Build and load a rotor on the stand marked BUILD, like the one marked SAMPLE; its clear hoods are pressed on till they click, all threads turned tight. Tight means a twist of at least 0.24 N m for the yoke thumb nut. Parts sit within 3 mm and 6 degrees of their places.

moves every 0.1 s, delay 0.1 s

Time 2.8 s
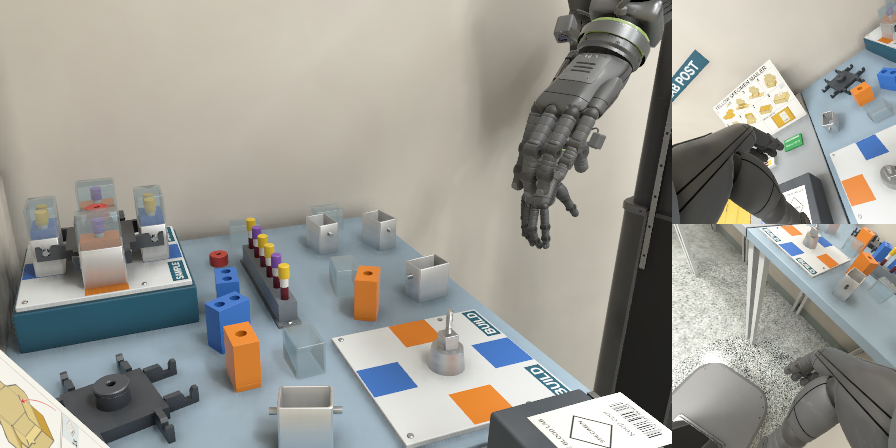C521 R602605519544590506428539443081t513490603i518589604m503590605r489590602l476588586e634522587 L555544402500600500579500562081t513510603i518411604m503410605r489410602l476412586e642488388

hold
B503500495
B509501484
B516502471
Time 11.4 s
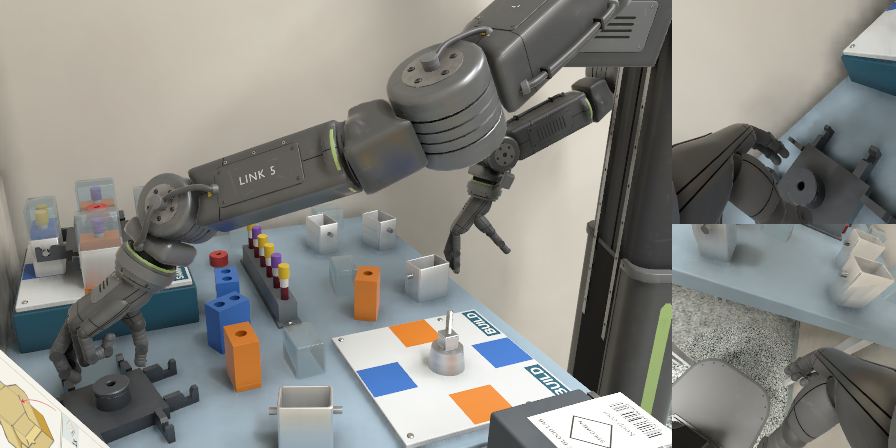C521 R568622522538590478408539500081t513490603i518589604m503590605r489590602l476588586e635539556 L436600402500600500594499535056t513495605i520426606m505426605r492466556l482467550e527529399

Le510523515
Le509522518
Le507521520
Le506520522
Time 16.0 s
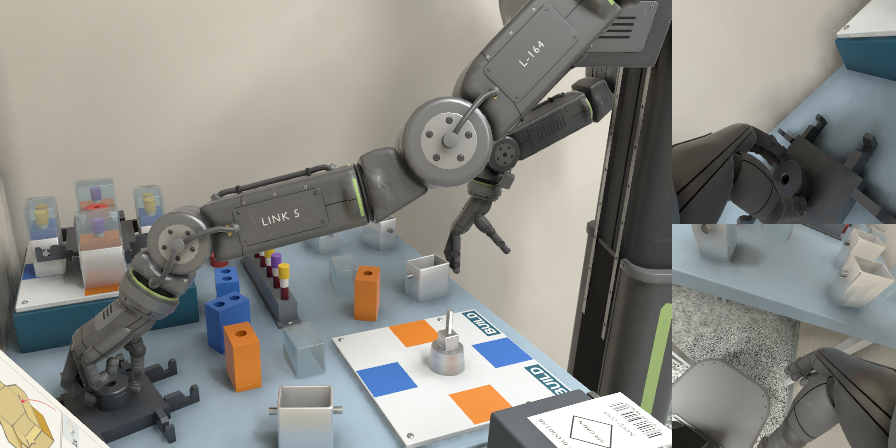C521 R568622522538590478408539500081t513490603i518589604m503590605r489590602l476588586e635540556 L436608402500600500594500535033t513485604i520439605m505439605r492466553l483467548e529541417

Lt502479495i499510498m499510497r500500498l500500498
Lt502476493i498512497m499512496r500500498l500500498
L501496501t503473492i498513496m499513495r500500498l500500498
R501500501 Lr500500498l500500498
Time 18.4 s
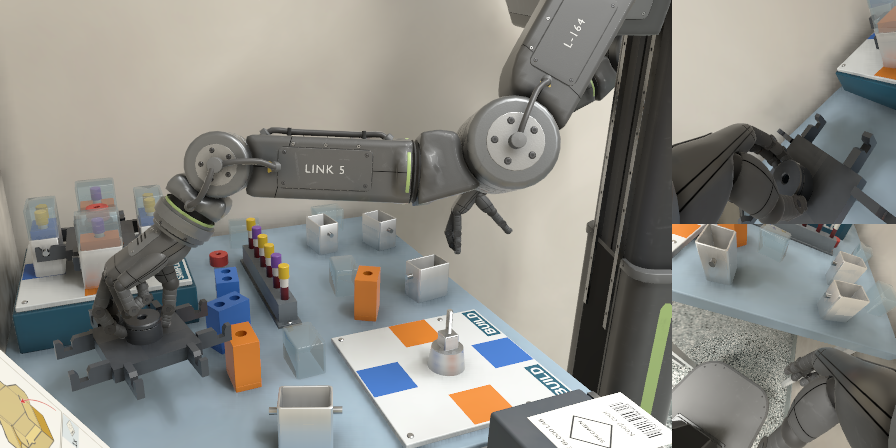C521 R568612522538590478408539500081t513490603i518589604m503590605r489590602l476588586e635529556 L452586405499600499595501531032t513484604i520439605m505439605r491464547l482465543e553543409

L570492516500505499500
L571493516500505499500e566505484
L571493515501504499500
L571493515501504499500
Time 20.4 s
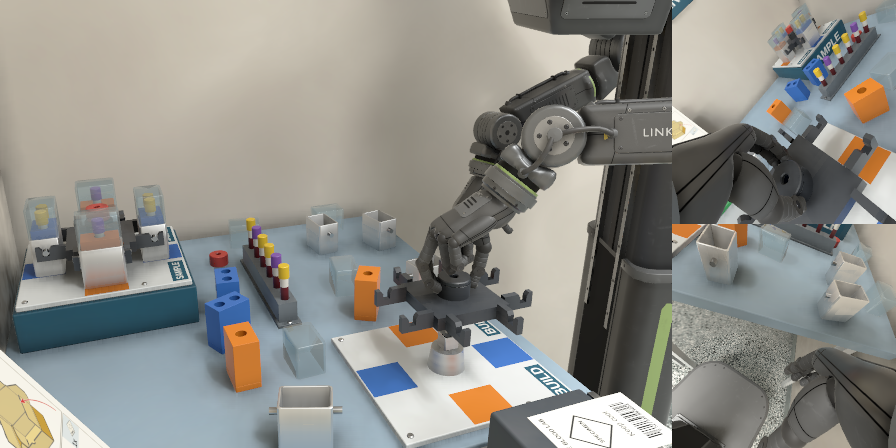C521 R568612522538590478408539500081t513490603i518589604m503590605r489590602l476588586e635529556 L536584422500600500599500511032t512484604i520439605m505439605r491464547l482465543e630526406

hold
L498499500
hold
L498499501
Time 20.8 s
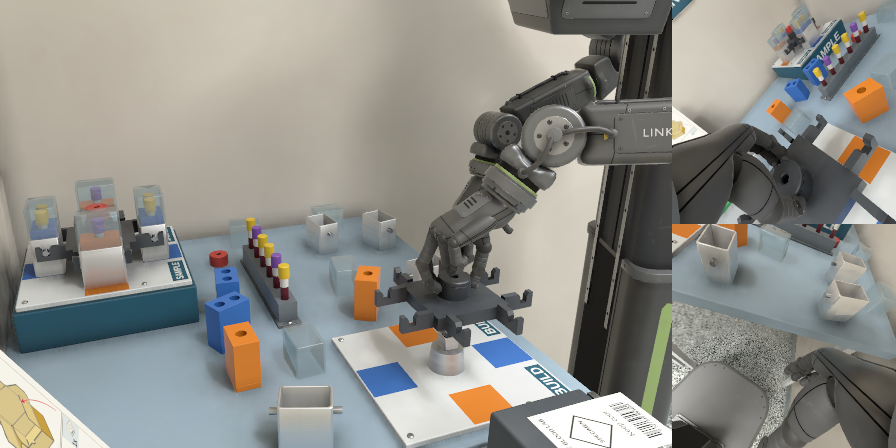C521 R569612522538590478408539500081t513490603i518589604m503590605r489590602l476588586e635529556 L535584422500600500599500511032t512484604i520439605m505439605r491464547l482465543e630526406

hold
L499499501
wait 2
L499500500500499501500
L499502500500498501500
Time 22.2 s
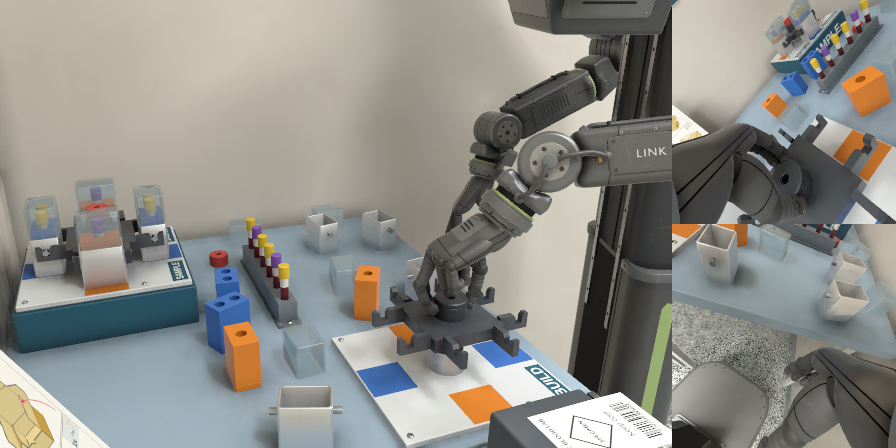C521 R568612522538590478408539500081t513490603i518589604m503590605r489590602l476588586e635529556 L535593422499600500599501513032t512484604i520439605m505439605r491464547l482465543e628529409

L500516500
L500511501
hold
L499502501
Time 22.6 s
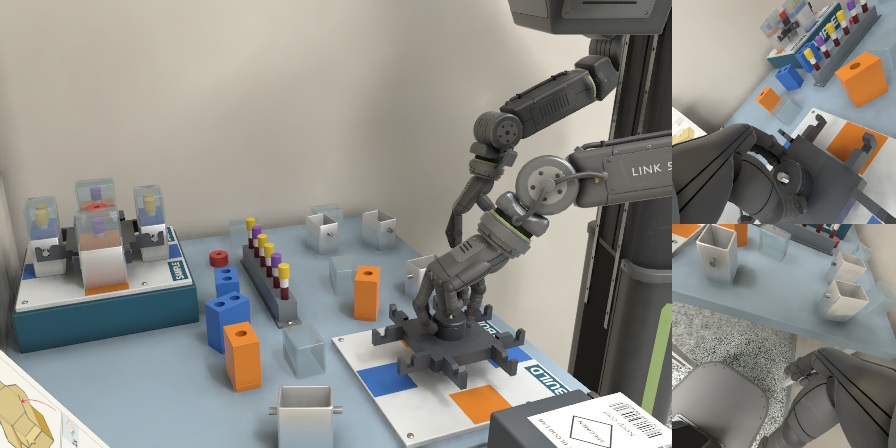C521 R568612522538590478408539500081t513490603i518589604m503590605r489590602l476588586e635529556 L535599422499600500599501513032t513484604i520439605m506439605r491464547l482465543e628530410

hold
hold
hold
L500500500500501500500
hold
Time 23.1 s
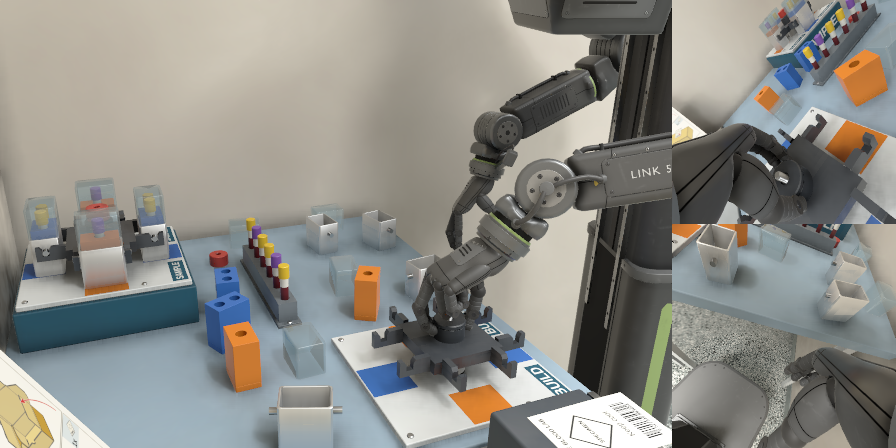C521 R569612522538590478408539500081t513490603i518589604m503590605r489590602l476588586e635529556 L535599422499600500599501513032t513484604i520439605m506439605r491464547l482465543e628531410

hold
hold
L500500501500501500500
hold
L500500500500501500500
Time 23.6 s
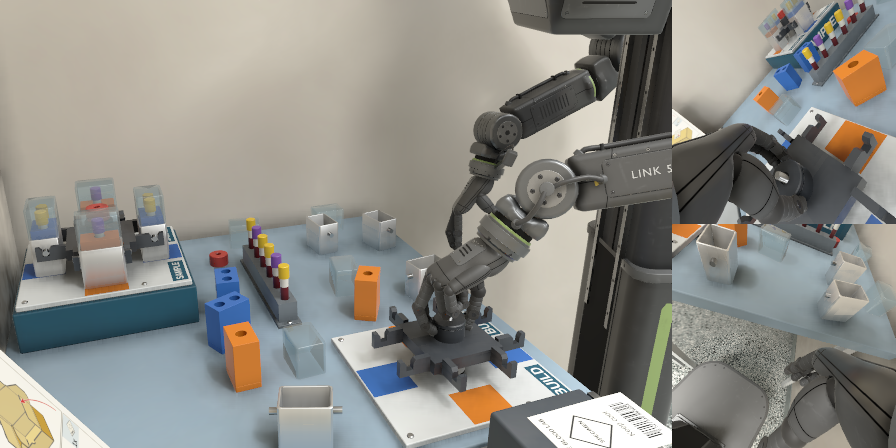C521 R568612522538590478408539500081t513490603i518589604m503590605r489590602l476588586e635529556 L535599422499600500599501512032t513484604i520439605m506439605r491464547l482465543e627530409

hold
hold
hold
Lt501487497i499507498m500507498
Lt500501500i500501500m500501500
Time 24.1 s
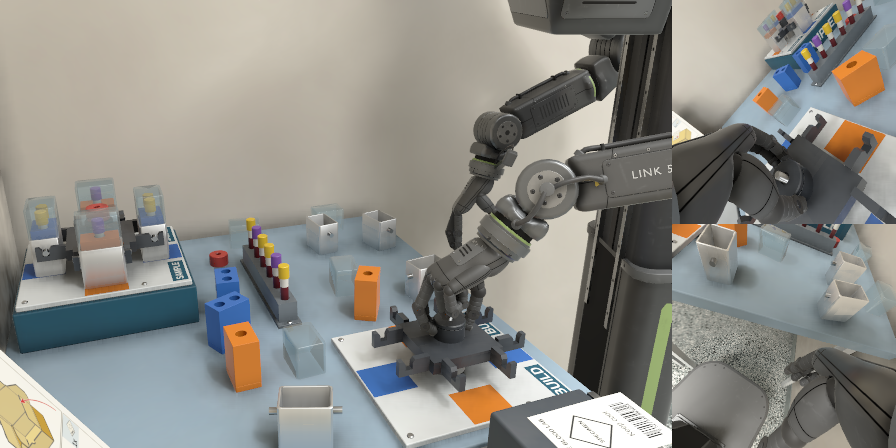C521 R568612522538590478408539500081t513490603i518589604m503590605r489590602l476588586e635529556 L535599422499600500599501511034t513485604i520439605m506439605r491464547l482465543e627530409

L499499500i500499500m500499500
L499497501t500501500i500498500m500499500
L499487502500501500500t500501500i500498500m500498500
L496476504500502500500t500502500i500498500m500497500
L484471515500505500500t500508500i500492500m500492500r500500502l500502502
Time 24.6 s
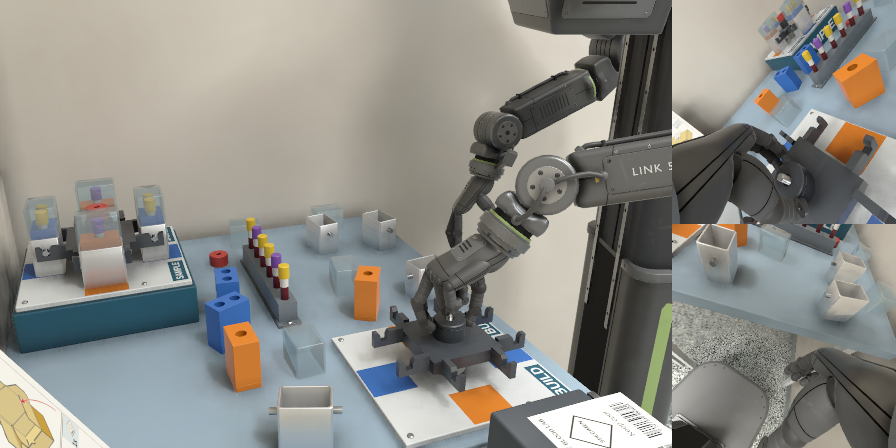C521 R569612522538590478408539500081t513490603i518589604m503590605r489590602l476588586e635529556 L535595423499600500599501510039t513487604i520436605m506436605r491464547l482465543e628529408

L471473527500508500500i500492500m500492500r500501503l500501502
L459479538500511500500t500505500r500502506l501502504
L453485544500512500500
L451489546500512500500r500500503l500500501
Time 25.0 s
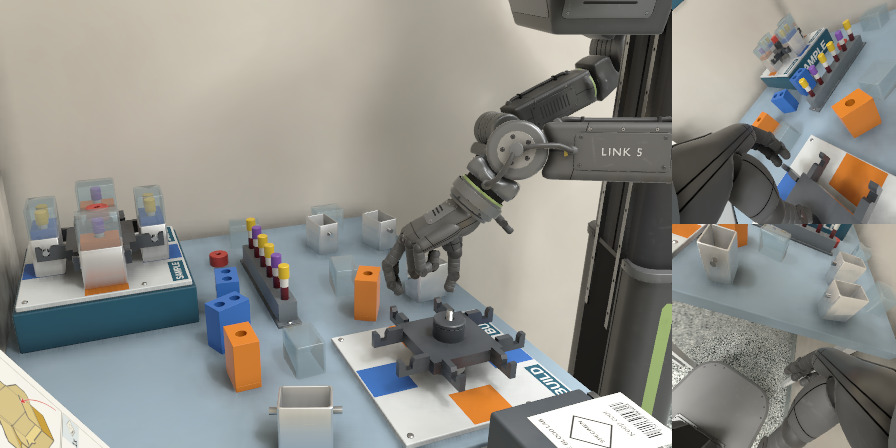C521 R569612522538590478408539500081t513490603i518589604m503590605r489590602l476588586e635529556 L524588433499600500600501500053t513494604i520429605m506428605r491466552l482467547e617537407

L450490547500512500500r500500502l500500501
L450491547500512500500t500499500r500500502l500500501
L450491547501513500500
L450491547501513500500r500500502l500500501
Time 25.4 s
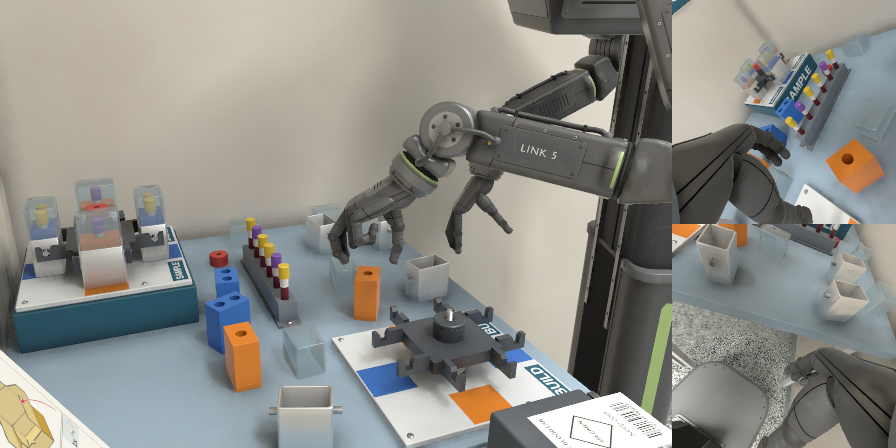C521 R568612522538590478408539500081t513490603i518589604m503590605r489590602l476588586e635529556 L507585449499600499599501486053t513494604i520428605m506428605r492466554l482467548e597547412

L450491547501512500500r500500501l500500501
L451491548500512500500l500500501
L451491548500512500500l501500501
L451490548501512500500e435499520
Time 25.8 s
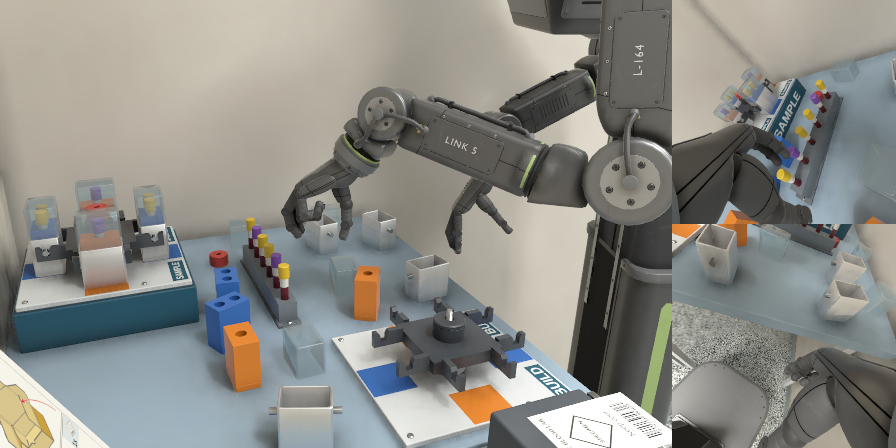C521 R568612522538590478408539500081t513490603i518589604m503590605r489590602l476588586e635529556 L491582464500600499596500472053t513494604i520428605m506428605r492466555l482467549e576552421

L451490547501512500500l501500501e432492514
L451491547501512500500e428484508
L451491546501512500500e426477506
L451491546501512500500e426470506
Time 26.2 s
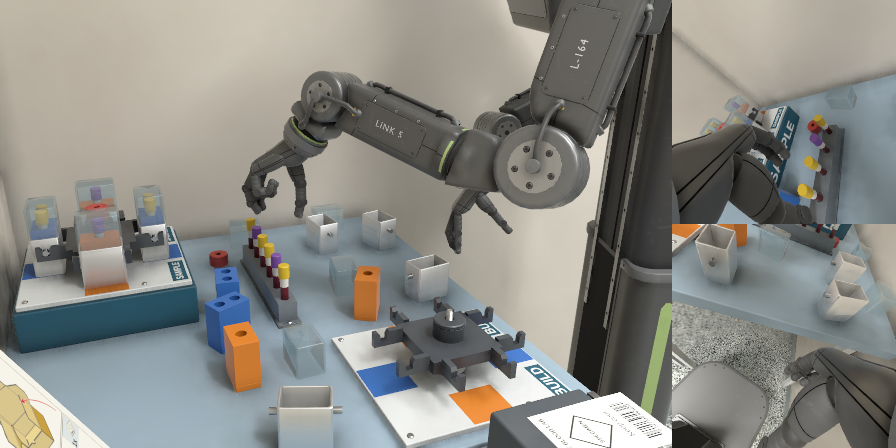C521 R568612522538590478408539500081t513490603i518589604m503590605r489590602l476588586e635529556 L474579480500600499591500459053t513494604i520428605m506428605r492466555l482467550e553548425

L451491545501512500500e429464512
L451491545501512500500e438464523
L453491543501511500500e449466534
L460492538501509501500e462471537
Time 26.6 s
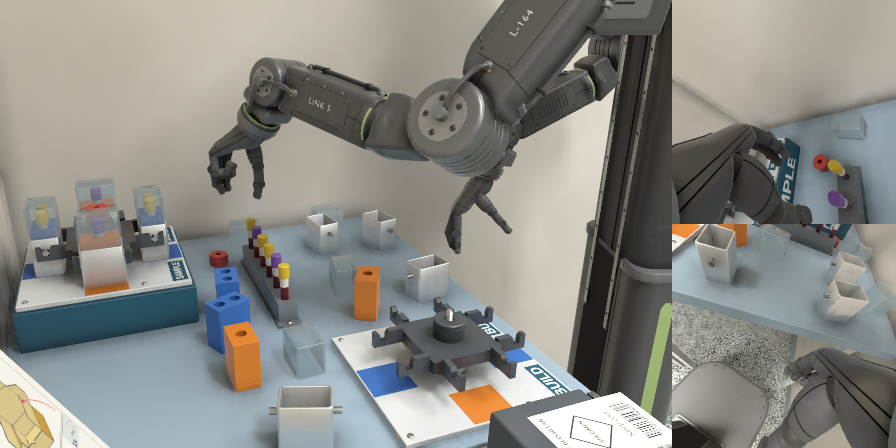C521 R568612522538590478408539500081t513490603i518589604m503590605r489590602l476588586e635529556 L458577495501600499585499447053t513493604i520428605m506428605r492466555l482467550e531536431

L469493530501507501500
L480495521501505501500
L488497513
L494499507501502500500
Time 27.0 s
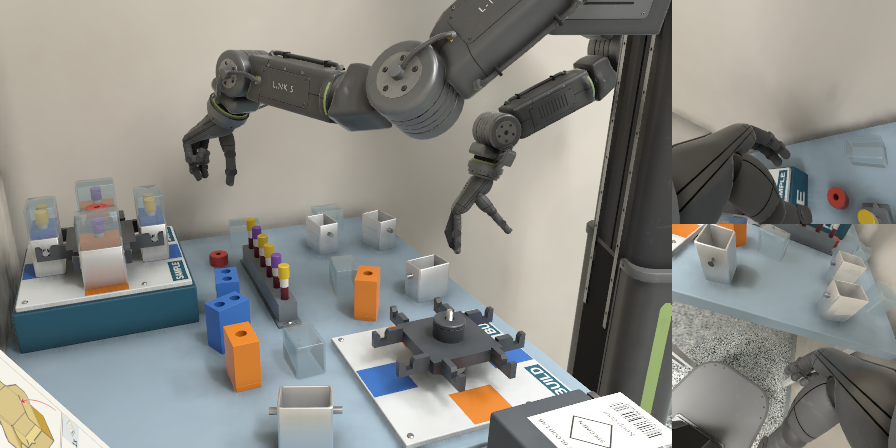C521 R568612522538590478408539500081t513490603i518589604m503590605r489590602l476588586e635529556 L449575504500600499581499441053t513493604i520428605m506428605r492466555l482467550e524529441

hold
hold
hold
hold
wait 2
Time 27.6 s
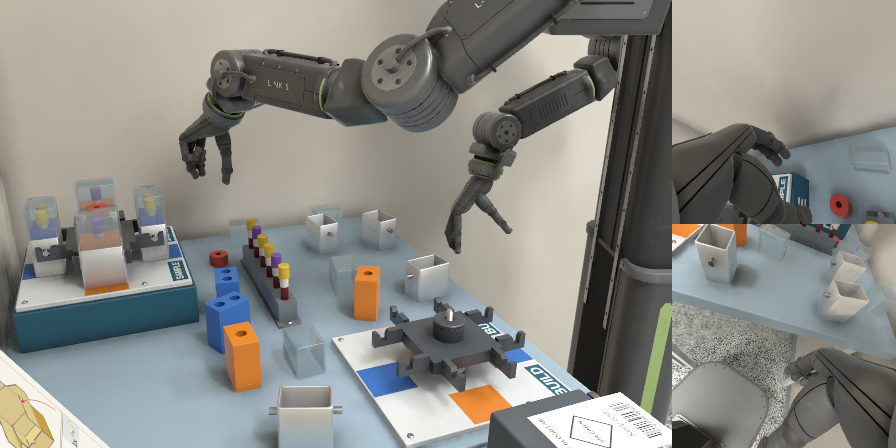C521 R568612522538590478408539500081t513490603i518589604m503590605r489590602l476588586e635529556 L448575505500600500580500440053t513493604i520428605m506428605r492466555l482467550e523528442

L502499498
hold
L502499498
hold
hold
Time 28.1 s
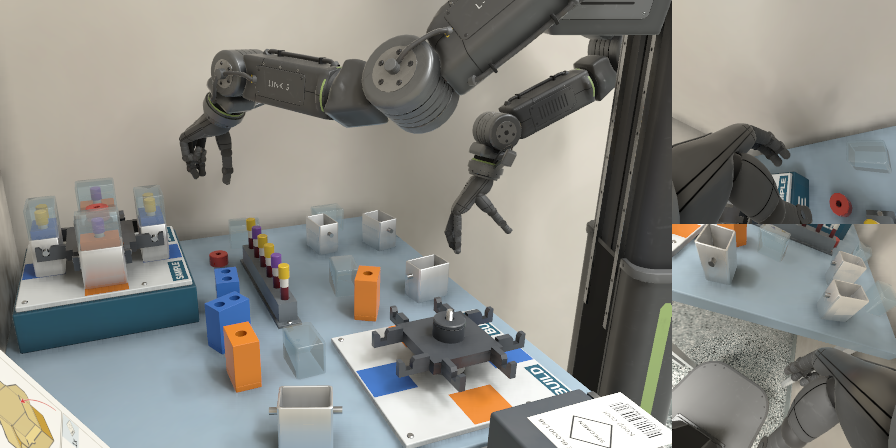C521 R568612522538590478408539500081t513490603i518589604m503590605r489590602l476588586e635529556 L448575504500600500580500440053t513493604i520428605m506428605r492466555l482467550e523529441

hold
R501501500 L501501499
R501506500e500507500 L501506499e500507500
R501514500e500515500 L501514500e500515500
R501523499e500523500 L501523500e500523500
R501530499e499528499 L501530500e501527501
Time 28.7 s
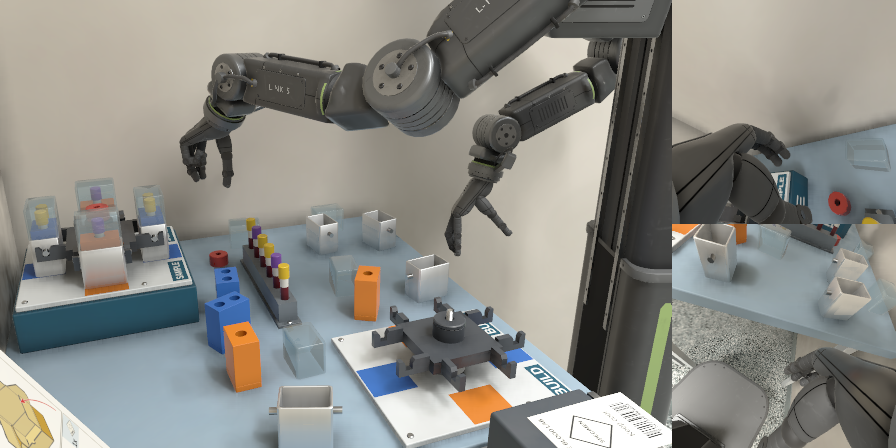C521 R568615522538590478408539500081t513490603i518589604m503590605r489590602l476588586e635533556 L448578504500600500580500440053t513493604i520428605m506428605r492466555l482467550e523533441

R501533499e498530499 L501533500e501529501
R500531500e499529499 L501531500e501529501
R501529500e499529500 L501529499e501528500
R501527500e500528500 L501526499e500528500
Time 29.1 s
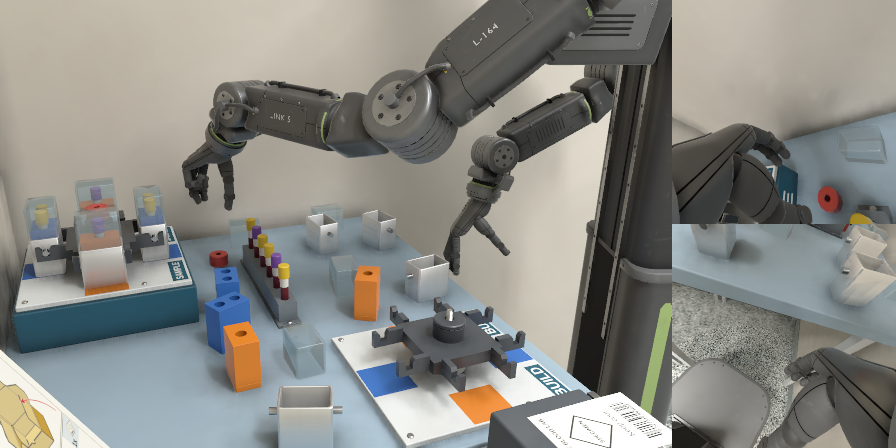C521 R568625522538590478408539500081t513490603i518589604m503590605r489590602l476588586e635543556 L448589504500600500580500440053t513493604i520428605m506428605r492466555l482467550e523542442

R501527499e500528500 L501526499e500528499
R501527499e500528500 L501527499e500528500
R501528499e500528500 L501527499e500528500
R501526500e500527500 L501526500e500528500
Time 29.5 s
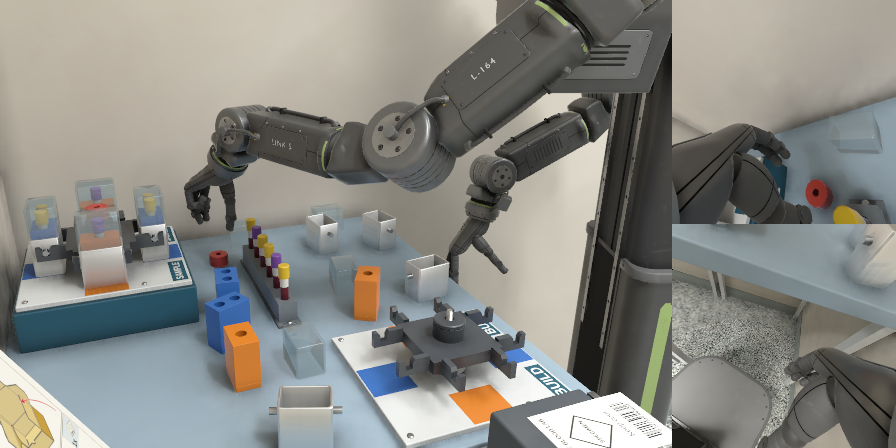C521 R568635522538590478408539500081t513490603i518589604m503590605r489590602l476588586e635552556 L448598504500600500580500440053t513493604i520428605m506428605r492466555l482467550e523551442

R501521500e502526501 L501521500e499527498
R501513500 L501513500e499519498
hold
hold
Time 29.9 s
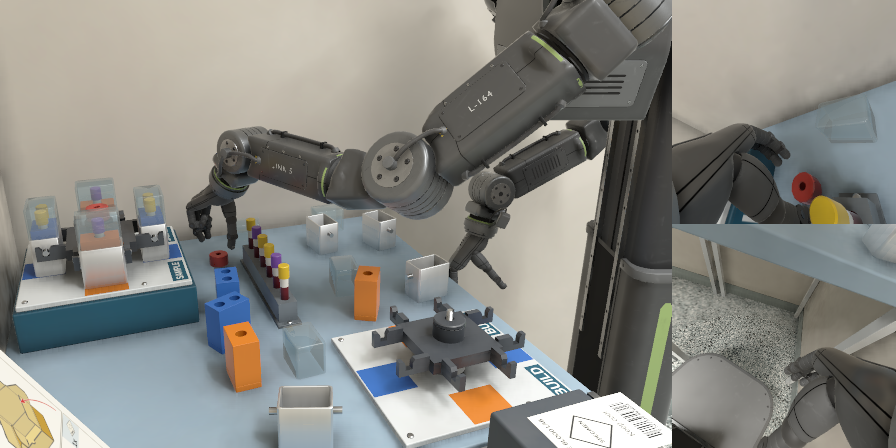C521 R568641522538590478408539500081t513490603i518589604m503590605r489590602l476588586e635559556 L448605504500600500580500440053t513493604i520428605m506428605r492466555l482467550e523559441

hold
L501506500t500498500i500501500m500501500
L501513500500500501500t500497500
L501518500t500488500i499506500m499506499r500500499l500500499
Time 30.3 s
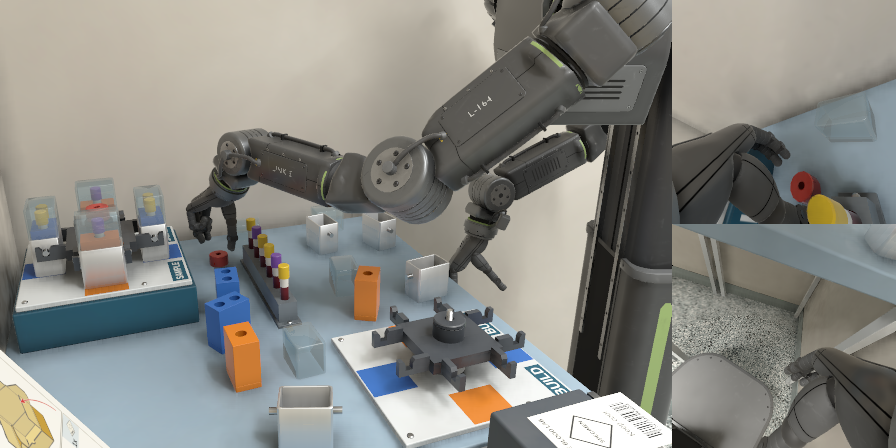C521 R568641522538590478408539500081t513490603i518589604m503590605r489590602l476588586e635559556 L448606504500600500580500440051t513493604i520429605m506429605r492466555l482467550e523559442

L501519500t500499500i500501500m500501500r500501500l500501500
L501515500t500489499i499506500m500506499r500500499l500500499
L501511500t500503500i500501500m500501500r500500501l500500501
hold
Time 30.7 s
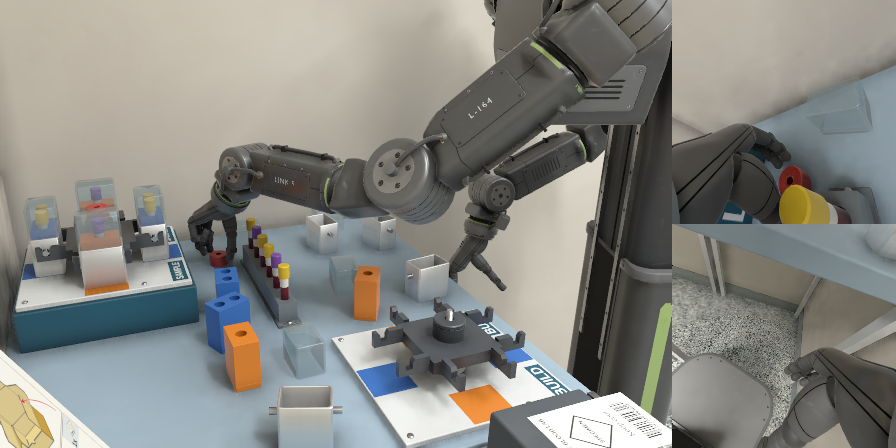C521 R568642522538590478408539500081t513490603i518589604m503590605r489590602l476588586e635559556 L448611504500600500580500440038t513484604i520433605m505433605r492466555l482467549e524559443

Li500498500m500498501
Lt500502500i500499500
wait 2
Lt500495500i500505500m500506500
Lr500500499
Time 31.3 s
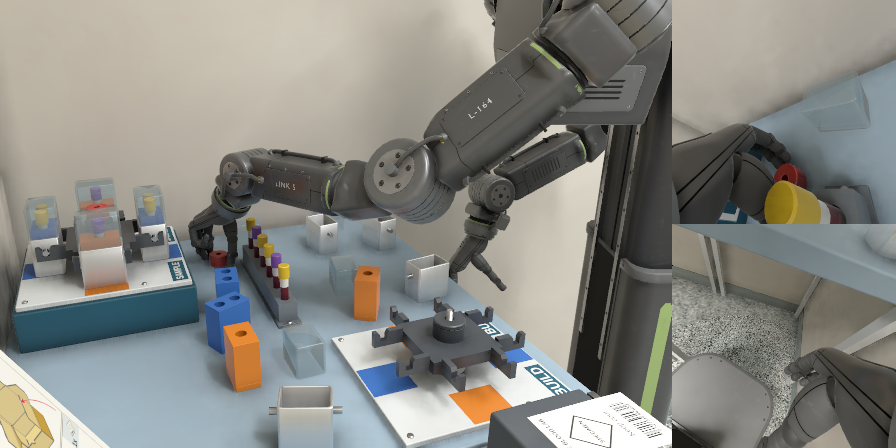C521 R568642522538590478408539500081t513490603i518589604m503590605r489590602l476588586e635559556 L448613504500600500580500440044t513489604i520433605m505432606r492466556l482467550e524560443

Lt500495500i500505500m500506500
Lt500496500i500505500m500506500
Lt500496500i500505500m500506500
L501500499t500496500i500505500m500506500
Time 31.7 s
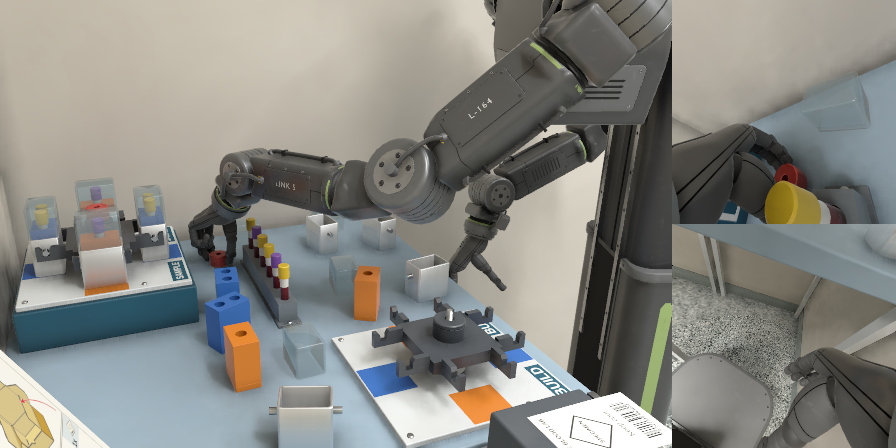C521 R568642522538590478408539500081t513490603i518589604m503590605r489590602l476588586e635559556 L448613504500600500580500440030t513483604i520440605m505441606r492466555l482467550e524560443

Lt500501500i500505500m500501500
Li500506500m500500499
Lt500495499i500502499m500504498
Lt501485497i499504498m500508497r500500498l500500498
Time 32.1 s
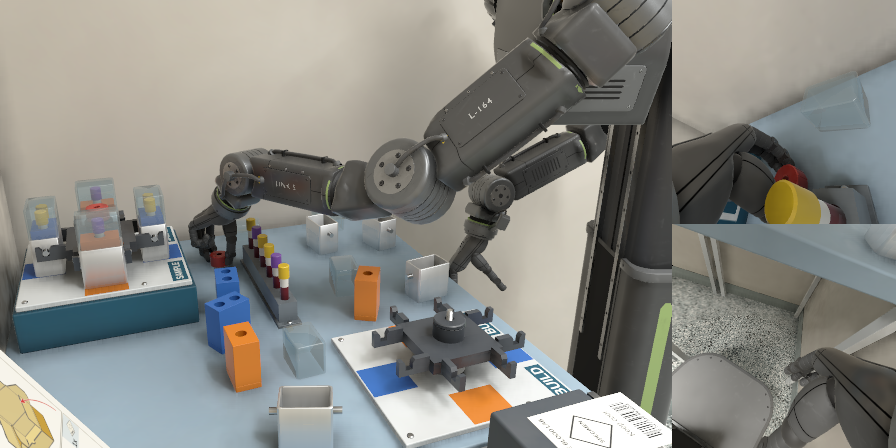C521 R568642522538590478408539500081t513490603i518589604m503590605r489590602l476588586e635559556 L448613504500600500580500440028t513484605i520445606m505442605r492466555l482467550e524560443

Lt501484497l501500498
Lt501483497i499506499m500508498r500500497
L501497500t501483496i499507498l501500498
L501495500m499509497r500500498
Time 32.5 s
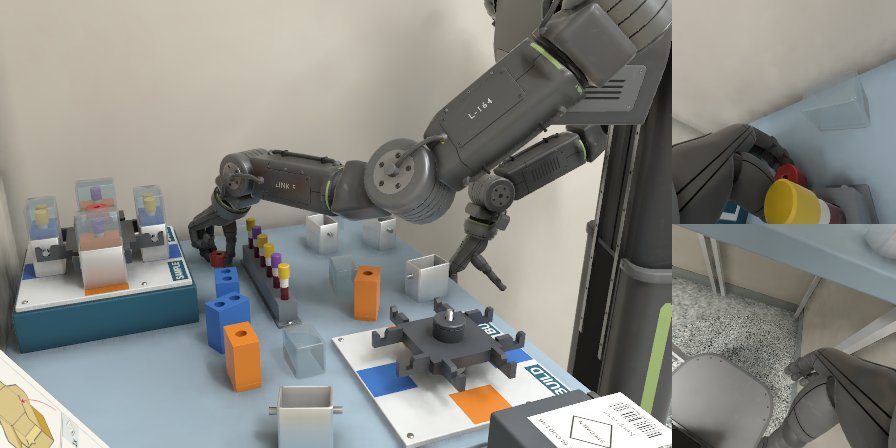C521 R568642522538590478408539500081t513490603i518589604m503590605r489590602l476588586e635559556 L448613504500600500580500440025t513481605i520444605m506443605r492466553l483467548e524560443

L500494499i499508498r500500498l500500498
Lr500500498l500500498
hold
Lr500500498l500499498
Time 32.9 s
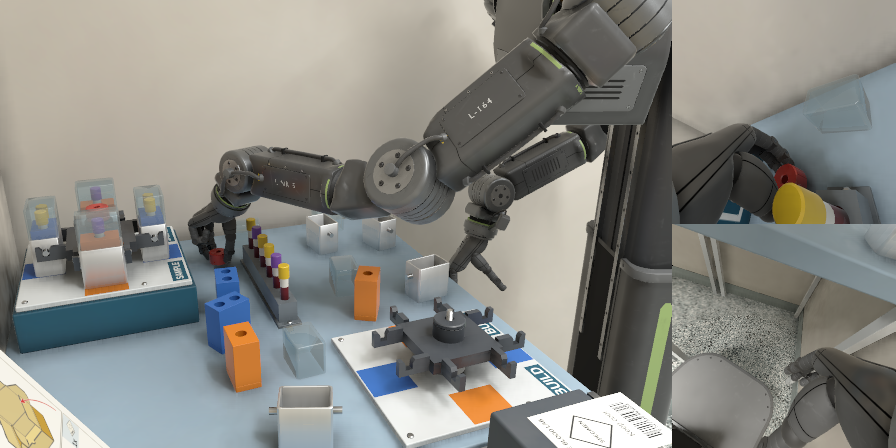C521 R568642522538590478408539500081t513490603i518589604m503590605r489590602l476588586e635559556 L448611504499600500580500440025t513481605i520444605m505444605r492467551l482467546e524559443

L501499500
hold
Lr500499499l500499499
R500496500e500496500 L501495500e500495500
R500489500e500489500 L501488500e500488500
R501480500e500481500 L501480499e500480500
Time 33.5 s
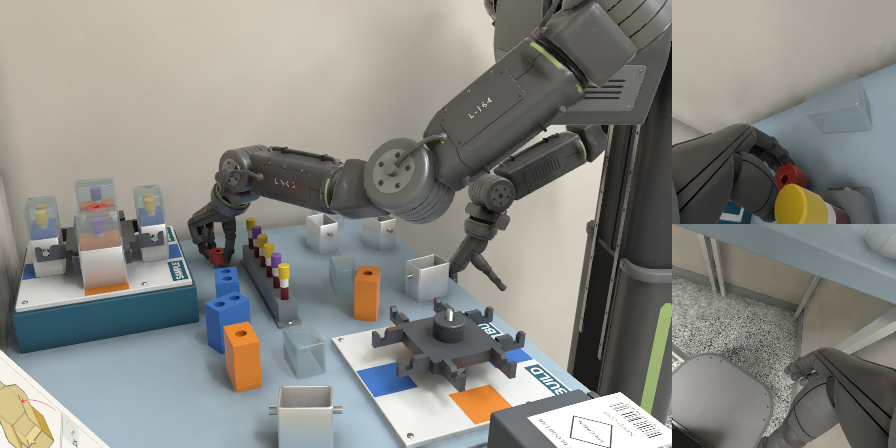C521 R568641522538590478408539500081t513490603i518589604m503590605r489590602l476588586e635558556 L448611504500600500580500440025t513481605i520444605m505444605r492466548l482465544e524558443

R501472499e501475500 L501472499r500499499l500499499e500475499
R501467499e502472500 L501467499e499473499
R501469499e501472500 L501468500e499473499
R501471500e500473500 L501470500e499473500
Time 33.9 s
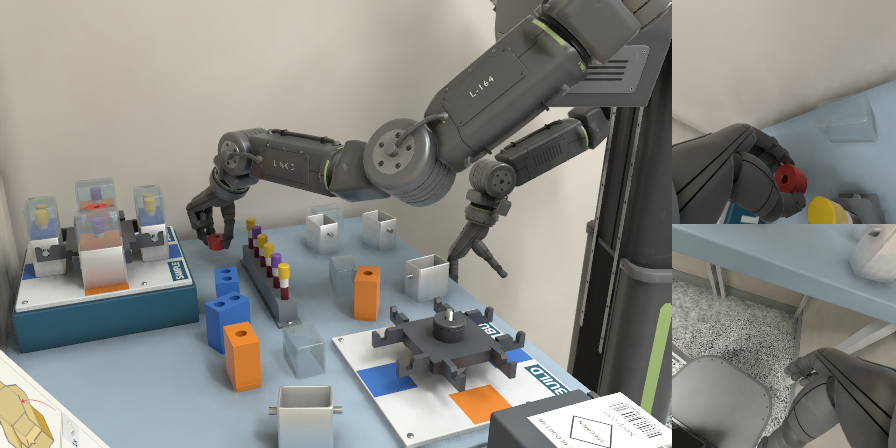C521 R568632522538590478408539500081t513490603i518589604m503590605r489590602l476588586e636549556 L448602504500600500580500440025t513481605i520444605m505444605r492465547l482464543e524550443

R501474500e500474500 L501473499r499499499e500473500
R501473500e500473500 L501472499e500473500
R501473499e500473500 L501472499e500473500
R501473499e500473500 L501473499e500473501
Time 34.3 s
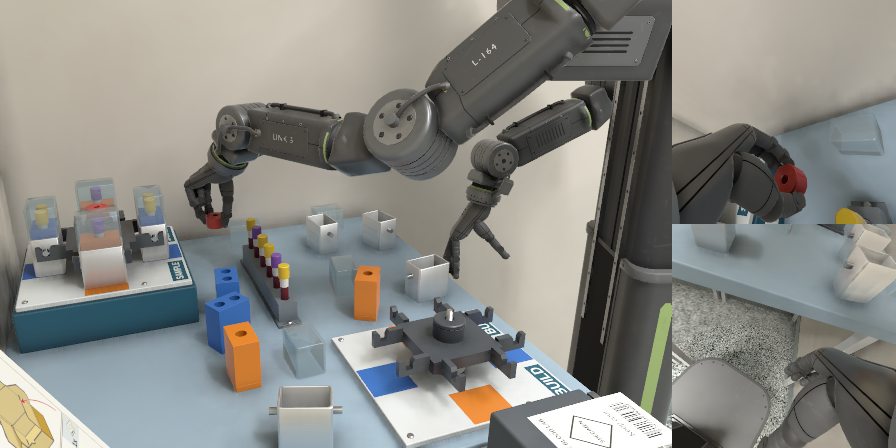C521 R568623522538590478408539500081t513490603i518589604m503590605r489590602l476588586e636540556 L448592504500600500580500440025t513481605i520444605m505444605r491464547l482464543e524541442

R501473499e499473500 L501473499e500473501
R501475500e499474500 L501475500e500472501
R501480500e497476500 L501479500e500473502
R501487500e498484500 L501486500e500481502
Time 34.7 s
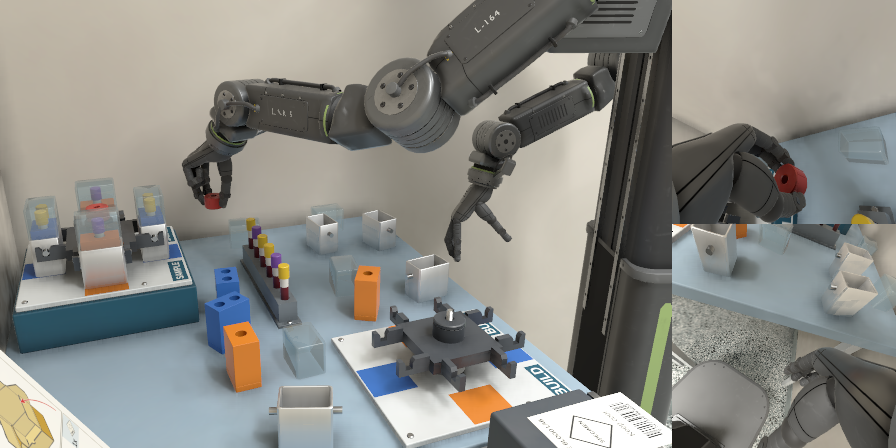C521 R568614522538590478408539500081t513490603i518589604m503590605r489590602l476588586e636531556 L448584504500600500580500440025t513481605i520444605m505444605r491464547l481464543e524532443

hold
hold
hold
L502490489500501500500
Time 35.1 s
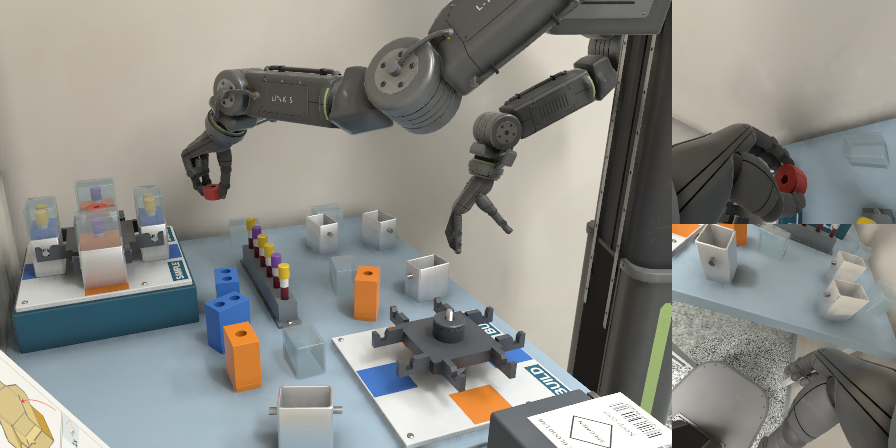C521 R568612522539590478408540500081t513490603i518589604m503590605r489590602l476588586e635529556 L448582504500600500580500440025t513481605i520444605m505444605r491464547l481464543e524529443

L503484477500502500500
L504483459500503500500
L504489444500504500500t500483495m500510496
L505495435500504500500t500481494i499509497m500511495
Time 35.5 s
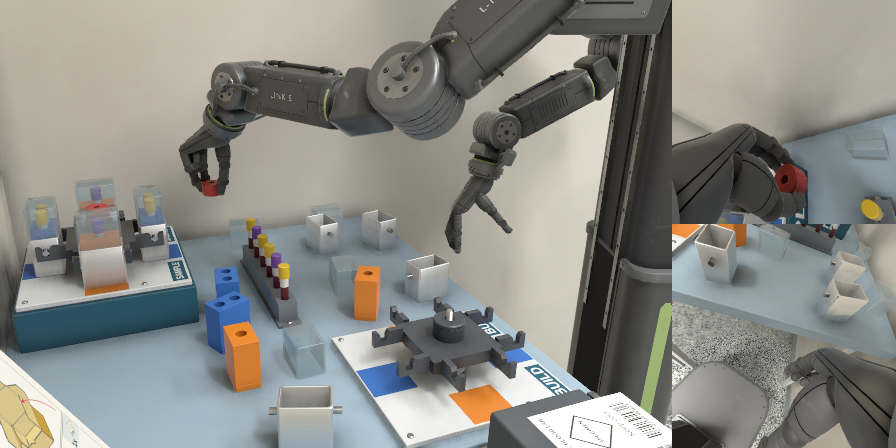C521 R568612522538590478408539500081t513490603i518589604m503590605r489590602l476588586e635529556 L449577496499600500579500438025t513481605i520444605m505444605r491464547l481464543e526531433

L505498431500504500500t500479494i499510497m500512495
L505500430500504499500t501478493
L506501430500504499500
L509501431500504500500m500512495
